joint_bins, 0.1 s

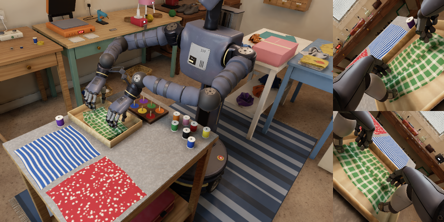R joints 62 51 -63 101 56 -60 29, 608 -212 832, 7 3 -100, 94 34 7, 59, tips 15 9 125, 21 83 125, 4 83 126, -12 82 122, -27 84 109. L joints 79 11 -86 85 40 -76 72, 616 -49 828, 7 0 -100, -99 10 -7, 45, tips 15 -15 125, 21 -75 125, 4 -75 125, -12 -76 122, -28 -77 109. Torso joints 573. Base. Camera 1101 669 1525, -61 -53 -59, -69 72 7

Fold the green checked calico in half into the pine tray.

127 129 128 129 128 128 128 136 128 126 128 128 128 128 128 126 128 128 128 128 127 128 128 128 128 128 128 128 127 128 98 128 126 128 128 128 128 128 128 128 128 128 128 128 128 128 128 128 128 128
